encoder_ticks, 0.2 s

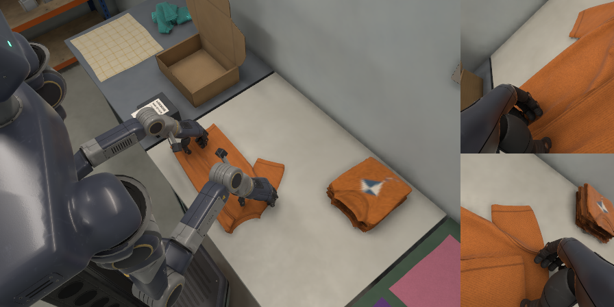R joints 9 -1 -31 94 -17 -71 39, 414 -110 22, -16 4 -99, 95 -25 -17, 60, tips 15 9 124, 21 84 125, 4 84 125, -13 86 121, -28 88 110. L joints 13 -17 -12 103 0 -52 -6, 383 172 17, -3 0 -100, -100 7 3, 35, tips 15 -20 124, 21 -70 125, 4 -71 125, -12 -66 122, -28 -68 109. Torso joints 668. Base. Camera 126 -515 1046, 27 48 -83, 80 -60 -8
2155,2040,1691,3114,1851,1238,2493,60,15,9,124,21,84,125,4,84,125,-13,86,121,-28,88,110,2191,1859,1908,3217,2049,1461,1979,35,15,-20,124,21,-70,125,4,-71,125,-12,-66,122,-28,-68,109,668,0,0,2048

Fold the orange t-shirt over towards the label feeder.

2150,2034,1687,3113,1836,1241,2520,67,15,7,124,22,89,125,4,88,126,-13,87,121,-28,88,110,2190,1850,1911,3220,2050,1468,1975,37,15,-21,124,21,-72,125,4,-73,125,-12,-69,122,-28,-71,109,668,0,0,2048
